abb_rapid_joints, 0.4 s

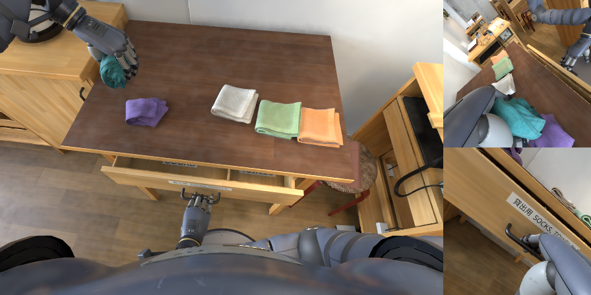R joints 13 1 -101 86 -38 -99 106, 248 87 667, 28 -4 -96, 95 -12 28, 96, tips 15 -12 123, 22 117 119, 4 107 125, -13 108 121, -34 117 93. L joints 74 49 -68 74 113 -89 -78, 554 263 982, 0 0 -100, 21 98 0, 22, tips 15 -26 125, 21 -63 125, 4 -63 125, -13 -58 122, -28 -59 109. Torso joints 704. Base. Head 0 62. Camera 116 0 1396, 47 0 -88, 0 -100 0
T_ROB_R: MoveAbsJ [13.2,0.9,-101.5,86.4,-38.0,-99.4,105.9], vmax, fine, tool0;
T_ROB_R: g_MoveTo 96.0;
T_ROB_R: Set_thumb [14.8,-12.1,122.9];
T_ROB_R: Set_index [22.3,116.9,119.2];
T_ROB_R: Set_middle [3.8,106.8,124.8];
T_ROB_R: Set_ring [-12.8,108.3,120.9];
T_ROB_R: Set_little [-34.2,116.9,92.7];
T_ROB_L: MoveAbsJ [74.0,48.6,-67.8,73.5,113.1,-89.1,-77.8], vmax, fine, tool0;
T_ROB_L: g_MoveTo 21.9;
T_ROB_L: Set_thumb [15.3,-26.3,124.6];
T_ROB_L: Set_index [21.3,-63.4,125.1];
T_ROB_L: Set_middle [4.1,-63.2,125.4];
T_ROB_L: Set_ring [-12.7,-58.3,121.5];
T_ROB_L: Set_little [-27.9,-59.3,109.1];
Set_torso [704.4];
Set_base [0.0,0.0,0.0];
Set_head [0.0,62.0];

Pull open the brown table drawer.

T_ROB_R: MoveAbsJ [8.3,0.2,-100.5,86.8,-41.0,-100.4,105.0], vmax, fine, tool0;
T_ROB_R: Set_thumb [14.7,-12.1,122.9];
T_ROB_R: Set_index [22.3,114.7,120.8];
T_ROB_R: Set_middle [3.8,107.3,124.9];
T_ROB_R: Set_ring [-11.8,94.0,124.1];
T_ROB_R: Set_little [-34.6,117.9,91.6];
T_ROB_L: MoveAbsJ [74.0,48.8,-67.8,73.9,113.1,-89.0,-77.7], vmax, fine, tool0;
T_ROB_L: g_MoveTo 19.6;
T_ROB_L: Set_thumb [14.6,-28.1,123.8];
T_ROB_L: Set_index [21.3,-62.7,124.9];
T_ROB_L: Set_middle [4.1,-62.9,125.3];
T_ROB_L: Set_ring [-12.6,-57.4,121.2];
T_ROB_L: Set_little [-27.7,-60.0,109.1];
